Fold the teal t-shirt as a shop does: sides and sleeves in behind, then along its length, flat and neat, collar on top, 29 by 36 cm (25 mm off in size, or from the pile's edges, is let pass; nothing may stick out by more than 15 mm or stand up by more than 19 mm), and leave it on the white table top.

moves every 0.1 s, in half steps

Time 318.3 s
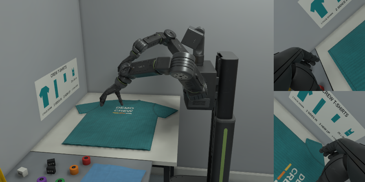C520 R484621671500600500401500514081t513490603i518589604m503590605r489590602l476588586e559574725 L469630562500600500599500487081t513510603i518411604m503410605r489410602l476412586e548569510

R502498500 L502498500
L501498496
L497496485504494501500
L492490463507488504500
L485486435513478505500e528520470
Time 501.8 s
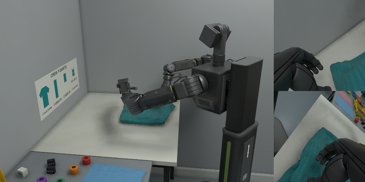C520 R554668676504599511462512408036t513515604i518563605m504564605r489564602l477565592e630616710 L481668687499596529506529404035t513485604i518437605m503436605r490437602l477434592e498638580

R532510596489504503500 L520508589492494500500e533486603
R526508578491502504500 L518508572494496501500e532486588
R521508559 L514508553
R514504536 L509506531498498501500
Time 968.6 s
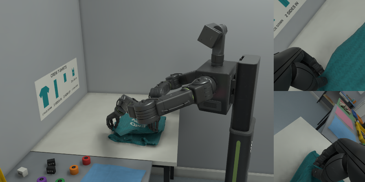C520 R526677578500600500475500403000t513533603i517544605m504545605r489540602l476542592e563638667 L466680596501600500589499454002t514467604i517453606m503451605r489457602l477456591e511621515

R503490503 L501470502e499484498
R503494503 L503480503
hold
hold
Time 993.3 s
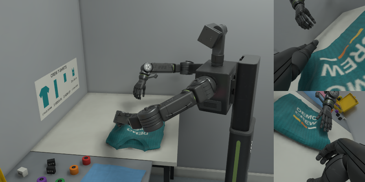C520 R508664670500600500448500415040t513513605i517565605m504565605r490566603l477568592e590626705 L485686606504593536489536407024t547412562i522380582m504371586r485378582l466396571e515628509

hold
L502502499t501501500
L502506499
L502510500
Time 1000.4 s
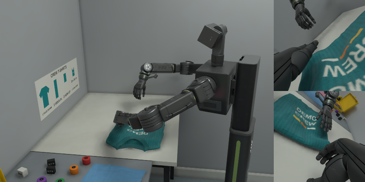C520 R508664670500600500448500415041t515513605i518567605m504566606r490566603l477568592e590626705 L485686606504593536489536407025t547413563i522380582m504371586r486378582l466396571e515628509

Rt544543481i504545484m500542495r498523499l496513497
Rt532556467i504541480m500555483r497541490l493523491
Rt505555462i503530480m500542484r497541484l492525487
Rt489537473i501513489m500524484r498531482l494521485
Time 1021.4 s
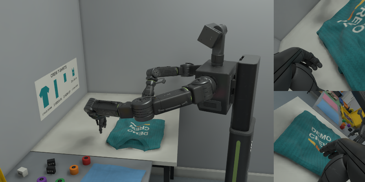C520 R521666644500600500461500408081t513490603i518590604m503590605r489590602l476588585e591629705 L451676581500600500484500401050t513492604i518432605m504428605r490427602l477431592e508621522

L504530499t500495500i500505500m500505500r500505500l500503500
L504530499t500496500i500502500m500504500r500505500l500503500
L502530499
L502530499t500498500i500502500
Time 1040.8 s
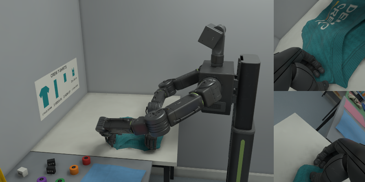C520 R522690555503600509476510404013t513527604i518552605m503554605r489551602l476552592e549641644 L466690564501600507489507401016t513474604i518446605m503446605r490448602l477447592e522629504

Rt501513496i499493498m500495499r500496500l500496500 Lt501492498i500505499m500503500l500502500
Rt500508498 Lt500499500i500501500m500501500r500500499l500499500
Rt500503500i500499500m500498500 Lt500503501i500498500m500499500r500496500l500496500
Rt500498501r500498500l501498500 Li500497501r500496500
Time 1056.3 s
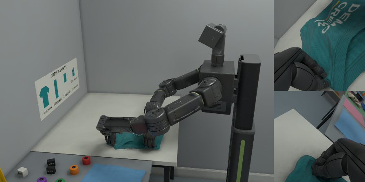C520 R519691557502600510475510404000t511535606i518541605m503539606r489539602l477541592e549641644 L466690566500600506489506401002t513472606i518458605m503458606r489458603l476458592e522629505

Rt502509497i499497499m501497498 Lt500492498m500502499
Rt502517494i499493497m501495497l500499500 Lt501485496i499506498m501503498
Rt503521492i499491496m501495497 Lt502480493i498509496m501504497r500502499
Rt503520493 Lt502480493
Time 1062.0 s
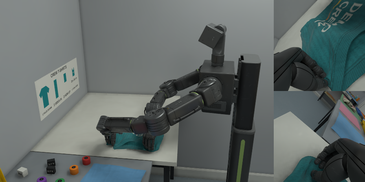C520 R519691554500600502475502403012t513529604i517554605m504553605r489549602l476550592e551643645 L466691566500600506489506401000t512471605i517458605m504459605r489462602l477460592e522629505

R501506504498500500500t501509497i500494499m500497499
R503506505t501512496i500493498m500496499
R502504507i500494498r500499500
R502504507498500501500l500499500
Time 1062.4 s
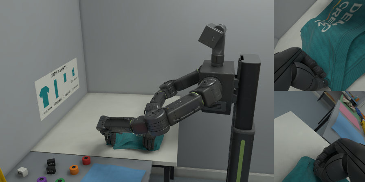C520 R519691555500600502475502403000t513539601i517548603m504549604r489548602l476550592e551644646 L466691566500600506489506401000t512471605i517458605m504459605r489462602l477460592e522629505

R502502507m500499500r500499500
R504502507m500499500r500499500
R504502507498500500500t499491504i500503502m500501502r500498500l500498500
Rt499494504i500500502m500498502r500495500l500495500
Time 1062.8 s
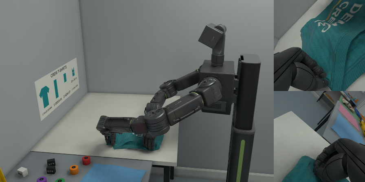C520 R519691556500600500475500403000t513536602i517549604m504549604r489546602l476548592e551644647 L466691566500600506489506401000t512471605i517458605m504459605r489462602l477460592e522629505

Rr500495500
Rt500500502i501497501m500496501r500495500l501495500
Rt500502501i501496500m500496500r500494500l501495500
Rt500503501i500495500m500495500
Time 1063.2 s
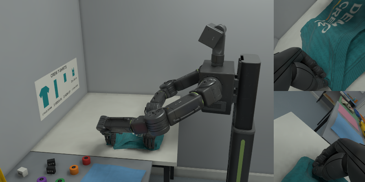C520 R519691556500600500475500403000t513536605i518546606m504544605r489540603l477542592e551644648 L466691566500600506489506401000t512471605i517458605m504459605r489462602l477460592e522629505

Rt500505500i500495500m500495500l500497500
Ri500494499m500495500
Ri500493498m500495500
Rt501509497i499495498m500498499
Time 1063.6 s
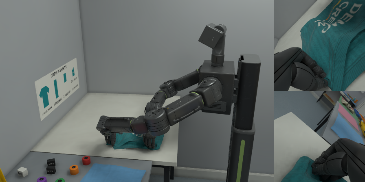C520 R519691556500600500475500403000t512536605i518543606m504540606r489538602l477540592e551644648 L466691566500600506489506401000t512471605i517458605m504459605r489462602l477460592e522629505

Rt502516495i499492497m500497498
Rt502521492i498490496m500496497
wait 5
R501500502 L502500500
R501496502 L502494500
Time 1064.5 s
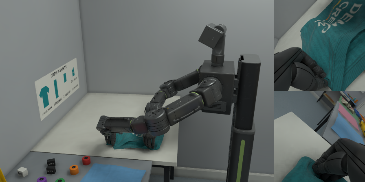C520 R519691556500600500475500403000t511539605i517542605m503539605r489538602l477540592e551644648 L466691566500600506489506401000t512471605i517458605m504459605r489462602l477460592e522629505

R501488502 L501488502
R501480502 L501480502498500500500
R501472502e491482504 L503472503
R504466501 L506468501496500501500
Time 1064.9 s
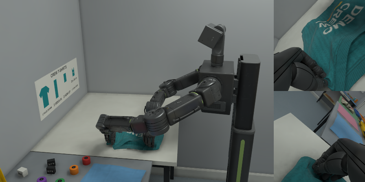C520 R519689556500600500475500403000t511540604i517543606m503540605r489538602l477540592e551643648 L466689566501600505489505401000t512471605i517458605m504459605r489462602l477460592e522628504

R504466501t504517493i500490496 L504468501
R502470500 L501470502
R501476502 L501476502498500500500
R501482502t502497500i500499500m501502500r500504500l500504500 L501480502
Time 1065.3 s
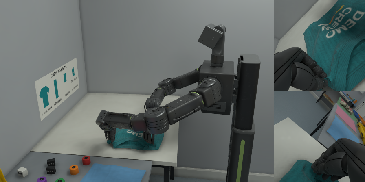C520 R519684556500600500475500403000t511540604i518542605m503540605r489538602l477540592e549640649 L466684566500600504489504401000t512470605i517458605m504459605r489462602l477460592e522626503

R504488501
Ri499500500r500504500 L504492501
Rt501501499
Ri500498499
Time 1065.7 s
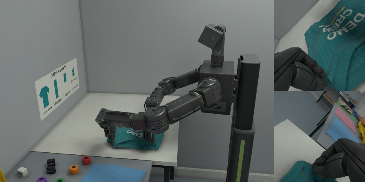C520 R519683556500600500475500403000t512536605i518543606m504541605r489542602l477544592e549640649 L466682566501600503489503401000t512470605i517458605m504459605r489462602l477460592e522625503

Rt500502499
hold
hold
Ri500501500m499501500
Rt500502499
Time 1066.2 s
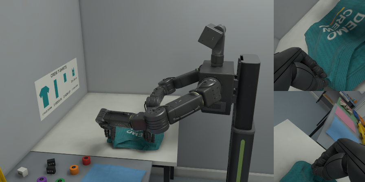C520 R519682556500600500475500403000t512536604i518541605m503541605r489542602l476544592e549640649 L466682566501600503489503401000t512470605i517458605m504459605r489462602l477460592e522625503

hold
hold
Rt501503499
Rm500499500
hold
hold
Rt500502499m501500500
hold
hold
Rt500503499m500499500
Rt500504499
hold
Rt500503499i501501500
Rt500502499
hold
hold
Rt500503499
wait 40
R502498500500504500500t500501499i501503501m500501500r500501500l500501500
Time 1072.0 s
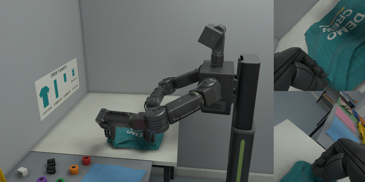C520 R519683556500600500475500403000t511535604i519540605m503541605r489542602l476544592e549640649 L466682566501600503489503401000t512470605i517458605m504459605r489462602l477460592e522625503

R502498500500510500500t500492500i501511502m500507500r500508500l498508501
R504498499500518500500t500482500i501518502m499516500r500514501l500513501
R504500499500526500500t499479500i501520501m499519500r500516500l500516500
R506500499500532500500t500485500i500516500m500513500r500510500l501512499
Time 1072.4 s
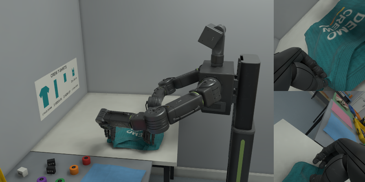C520 R519683556501600500466500406026t511519604i520558607m502557605r489556603l476558593e549640649 L466682566501600503489503401000t512470605i517458605m504459605r489462602l477460592e522625503

R507500498500538500500t500493500i499510499m501508500r500508499l501507499
R507500498502540500500t501498500i498503498l501505499
R507500498500542500500t501500500
R507500498500542500500i499499499
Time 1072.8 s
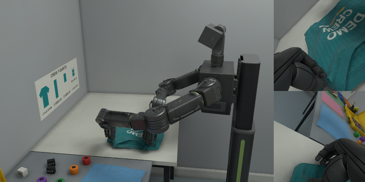C520 R520683556501600501446501416035t511515604i518563605m503562605r489562602l477564591e550642648 L466682566501600503489503401000t512470605i517458605m504459605r489462602l477460592e522625503

R507498498500544500500t501501500
R507498498502544500500
R507500496502544500500t501501501
R507500498502542500500e502504476
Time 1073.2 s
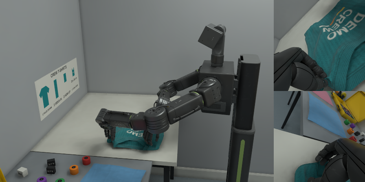C520 R521683555501600501427502432034t512516604i518563605m504562605r489562602l477564591e551644646 L466682566501600503489503401000t512470605i517458605m504459605r489462602l477460592e522625503

R507500498500542500500e495492476
R507500498500538500500t500501500e491482479
R507500498500534500500
R506498499502528500500
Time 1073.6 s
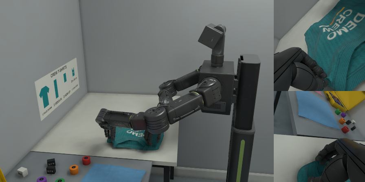C520 R521683554502600501416502446034t512516605i518563605m504562605r489562602l477564591e550642642 L466682566501600503489503401000t512470605i517458605m504459605r489462602l477460592e522625503

R506498499502520500500
R504498501500512500500
R502500500500506500500
R502500500
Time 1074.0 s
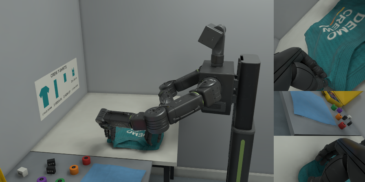C520 R522683554502600501411502454033t512517604i518563605m504562605r489562602l477564591e550643641 L466682566501600503489503401000t512470605i517458605m504459605r489462602l477460592e522625503

hold
hold
R504502501
R504506501
R504512501
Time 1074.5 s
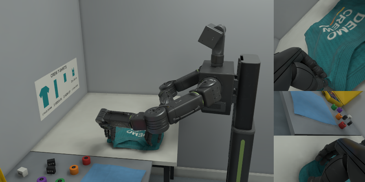C520 R522684554502600501411502455033t512517604i518563605m504562605r489562602l477564591e550643640 L466682566501600503489503401000t512470605i517458605m504459605r489462602l477460592e522625503

R504516501
R504522499
R504524499
R504526499
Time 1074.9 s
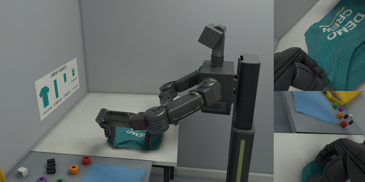C520 R522687554502600501411502455033t512517604i518563605m504562605r489562602l477564591e551644640 L466682566501600503489503401000t512470605i517458605m504459605r489462602l477460592e522625503

R504524499
R504518501
R502514500
R502508500
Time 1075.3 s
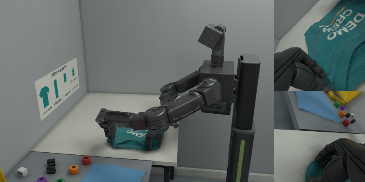C520 R522690554502600501411502455033t512517604i518563605m504562605r489562602l477564591e552646640 L466682566501600503489503401000t512470605i517458605m504459605r489462602l477460592e522625503

hold
hold
Rt500503500i500497500m500498500r500497500l500496500
Rt500505500i500495500m500496500r500495500l500494500
R504502501500500502500
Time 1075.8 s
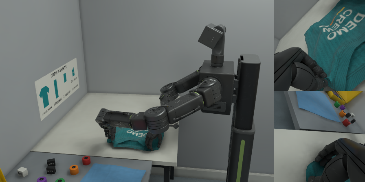C520 R522691554502600501411502455028t512519605i518559605m504560605r489559602l477560591e552646640 L466682566501600503489503401000t512470605i517458605m504459605r489462602l477460592e522625503

Rt500505500i500495500m500496501r500495500l500495500
Rt500505500i500495500m500496501r500495500l500495500
Ri500495500m500496500r500495500l500495500
Rt501505500i500495500m500495500r500495500l500495500
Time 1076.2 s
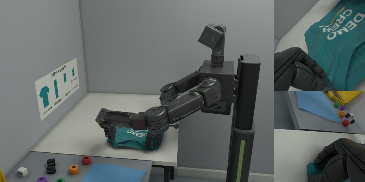C520 R522691554501600501411501455020t512522605i518554605m504555605r489553602l477554591e552646640 L466682566501600503489503401000t512470605i517458605m504459605r489462602l477460592e522625503

Rt501505500i500495500m500495500r500495500l500496500
R504504501498500501500t501506500i500494500m500495500r500495500l500496500
Rt501506500i500494500m500495500r500495500l500496500
Rt500506500i500494500m500495500r500495500l500495500
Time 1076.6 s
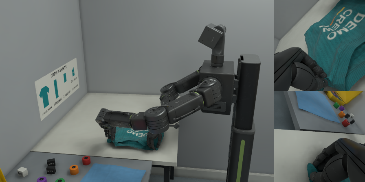C520 R523691554501600500411501455010t512526605i518548606m503550605r489547602l476549591e552647640 L466682566501600503489503401000t512470605i517458605m504459605r489462602l477460592e522625503

R502504500500500502500t501507500i499493500m500495500r500495500l500496500
Rt501508499i499493499m500494500r500495500l500495500
Rt501503499i500492498m500494500r500495500l500495500
Ri500493498m500494500r500495500l501495500
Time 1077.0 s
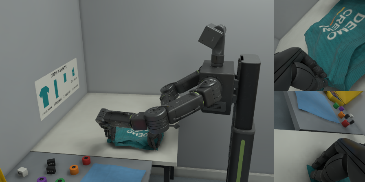C520 R523691554500600500411500455003t512529605i518544606m503544606r489542602l476544592e552647640 L466682566501600503489503401000t512470605i517458605m504459605r489462602l477460592e522625503

Rm500494499l501495500
Rt501508498i499497499m500499499
Rt502514496i499494498m500499498
Rt502519494i499491497m500498498
R503504503t503519493
